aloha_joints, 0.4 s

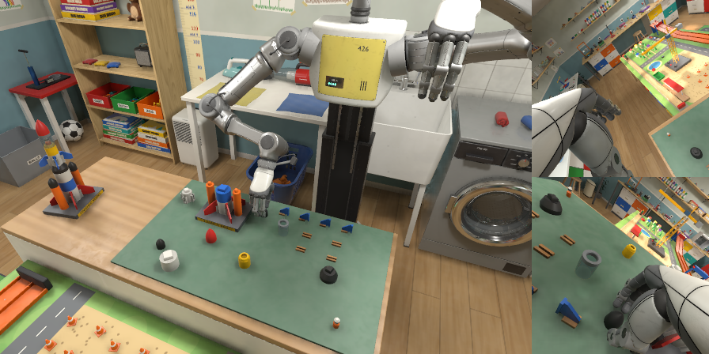R joints 30 48 -70 122 6 -78 84, 520 -167 36, 0 0 -100, 100 -1 0, 32, tips 15 26 134, 25 75 135, 7 75 135, -11 43 72. L joints 94 69 -51 110 83 -96 61, 631 238 595, 0 0 -100, -100 0 0, 104, tips 9 10 133, 25 -112 135, 7 -113 135, -11 -113 131. Torso joints 857. Base. Camera 1328 197 830, -74 -32 -59, -39 92 -1
[1.645, 1.209, -0.886, 1.927, 1.453, -1.682, 1.068, 1.00, 0.009, 0.010, 0.133, 0.025, -0.112, 0.135, 0.007, -0.113, 0.135, -0.011, -0.113, 0.131, 0.524, 0.836, -1.225, 2.135, 0.098, -1.359, 1.459, 0.31, 0.015, 0.026, 0.134, 0.025, 0.075, 0.135, 0.007, 0.075, 0.135, -0.011, 0.043, 0.072, 0.857, 0.000, 0.000, 0.000]

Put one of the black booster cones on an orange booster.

[1.645, 1.209, -0.886, 1.926, 1.453, -1.682, 1.068, 1.00, 0.009, 0.010, 0.133, 0.025, -0.112, 0.135, 0.007, -0.113, 0.135, -0.011, -0.113, 0.131, 0.520, 0.832, -1.227, 2.127, 0.091, -1.352, 1.460, 0.18, 0.016, 0.033, 0.134, 0.025, 0.067, 0.135, 0.007, 0.067, 0.135, -0.011, 0.044, 0.071, 0.857, 0.000, 0.000, 0.000]
